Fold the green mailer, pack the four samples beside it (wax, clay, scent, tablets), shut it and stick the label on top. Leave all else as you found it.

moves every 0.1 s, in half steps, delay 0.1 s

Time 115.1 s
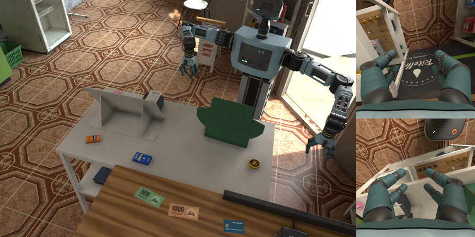C544 R522751624501600499582498443036t518473631i519526631m481526631r481474631e521709698 L677763467500600501586500448074t518545631i519455631m481455631r481545631e715707536

B477533422
L503500502500498500500 B476535418
B475536416
B475536415
B475536415
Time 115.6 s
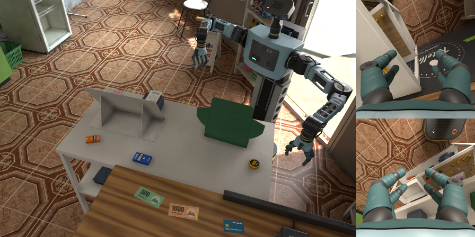C544 R544751656501600498563498422036t518473631i519526631m481526631r481474631e562709726 L648763462501600501568500427074t518545631i519455631m481455631r481545631e704707517

B475535417
B476534421
B478531425
B480529431
L500500500 B481526438
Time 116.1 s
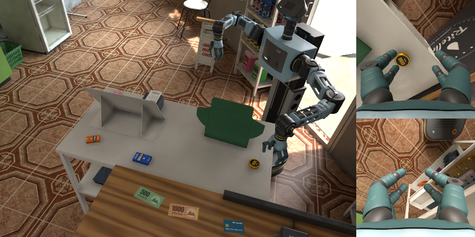C544 R574751680500600498538499408036t518473631i519526631m481526631r481474631e612709742 L619763464501600501545500411074t518545631i519455631m481455631r481545631e688707501

B483522447
B486518456
B490514466
B493510476
B496505487
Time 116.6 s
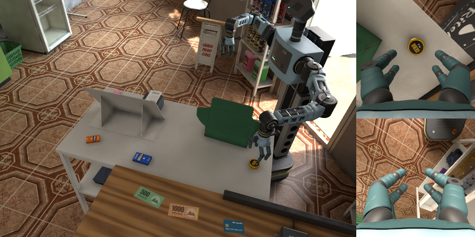C544 R593751689500600498523499403036t518473631i519526631m481526631r481474631e644709744 L603764469501600500530500404074t518545631i519455631m481455631r481545631e676707494

hold
hold
hold
hold
hold
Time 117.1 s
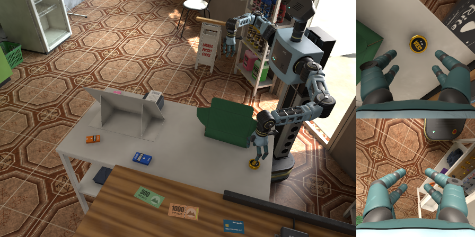C544 R595752690500600498521499402036t518473631i519526631m481526631r481474631e648709744 L601764470501600500528500404074t518545631i519455631m481455631r481545631e674707493

L512530496
L519560493499498502500
L519582493
L515584496
L508574498
